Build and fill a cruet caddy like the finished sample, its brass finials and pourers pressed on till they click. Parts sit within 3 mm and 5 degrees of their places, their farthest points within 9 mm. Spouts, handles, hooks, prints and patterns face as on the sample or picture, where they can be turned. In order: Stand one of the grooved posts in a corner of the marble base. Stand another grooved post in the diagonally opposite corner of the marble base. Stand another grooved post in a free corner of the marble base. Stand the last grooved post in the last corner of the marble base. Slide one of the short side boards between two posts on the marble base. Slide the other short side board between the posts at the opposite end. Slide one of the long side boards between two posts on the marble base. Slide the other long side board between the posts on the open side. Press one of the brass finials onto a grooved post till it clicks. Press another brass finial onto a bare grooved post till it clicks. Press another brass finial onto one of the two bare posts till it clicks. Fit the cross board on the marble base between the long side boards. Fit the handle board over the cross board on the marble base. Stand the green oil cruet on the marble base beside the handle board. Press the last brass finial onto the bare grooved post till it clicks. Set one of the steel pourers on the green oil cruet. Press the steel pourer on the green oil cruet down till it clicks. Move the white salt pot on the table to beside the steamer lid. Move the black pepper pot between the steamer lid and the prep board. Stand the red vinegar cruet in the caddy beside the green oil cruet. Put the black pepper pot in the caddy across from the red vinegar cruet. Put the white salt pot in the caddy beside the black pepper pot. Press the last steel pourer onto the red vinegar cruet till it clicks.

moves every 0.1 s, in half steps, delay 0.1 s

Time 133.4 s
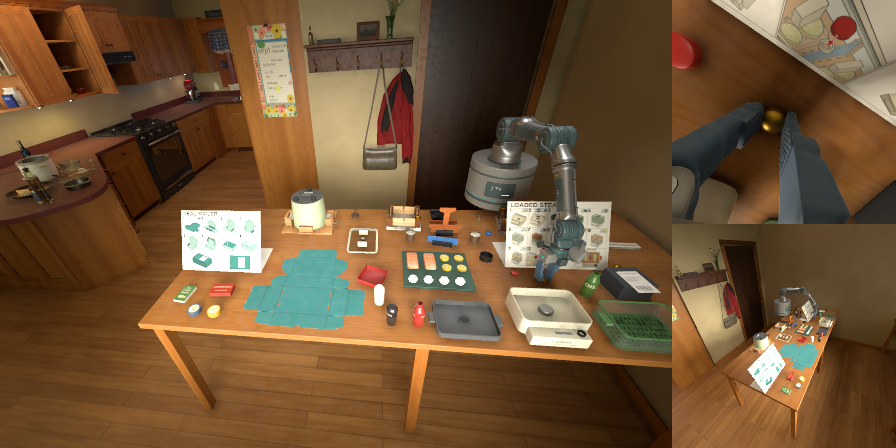C533 R711736479500600500599500512027e718603545

R500454504
R498422502
R498402504
R494388503500500500500
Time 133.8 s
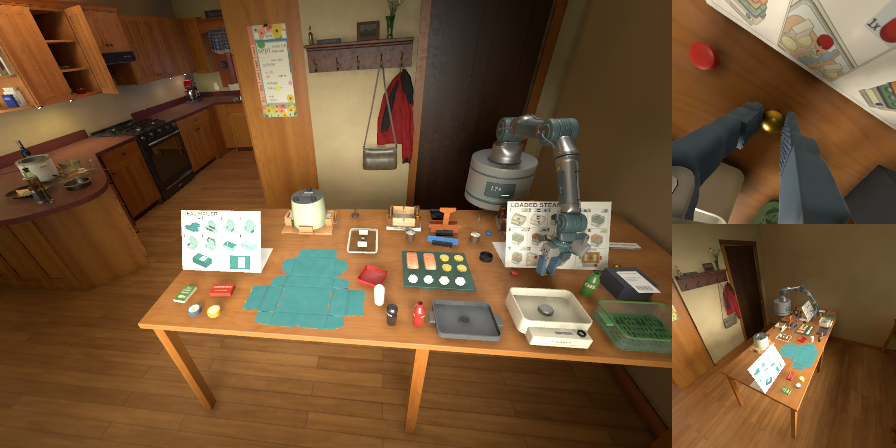C533 R711726479500600500599500512027e718596547

R487388509
R466406518
R440432529500502500500
R413462540500506500500
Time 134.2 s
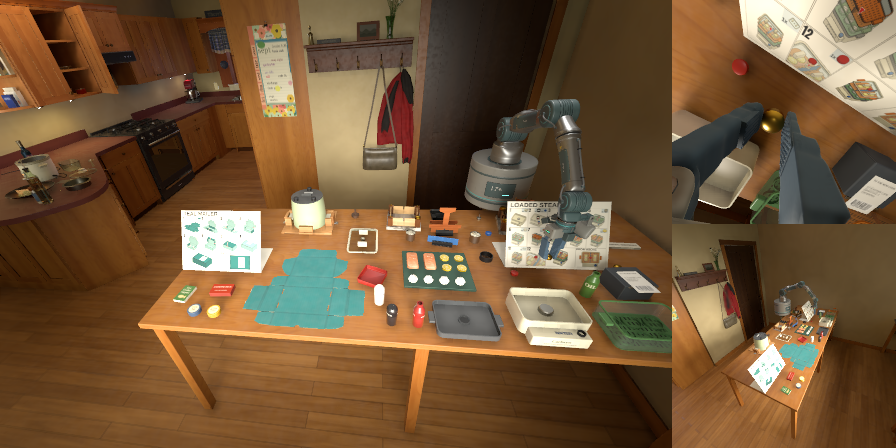C533 R707705481500600500599500512027e717579553

R394480548502506500500
R384492553502506500500
R381492554500506500500
R381494555500506502500
